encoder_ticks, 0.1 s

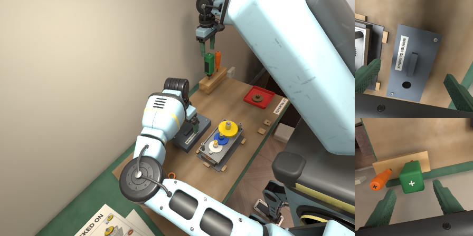R joints 126 26 -87 44 -88 103 -161, 658 -300 262, 0 0 -100, 0 100 0, 64. L joints 116 18 -90 85 90 -91 -22, 532 56 138, 0 0 -100, 100 2 0, 110. Torso joints 424. Base. Camera 210 320 706, 51 -37 -78, -74 -65 -17
3485,2341,1054,2553,1045,3217,219,64,3362,2254,1030,3018,3077,1013,1802,110,424,0,0,2048

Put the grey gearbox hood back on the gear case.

3485,2341,1054,2552,1045,3217,219,64,3359,2250,1028,3015,3074,1016,1804,110,424,0,0,2048
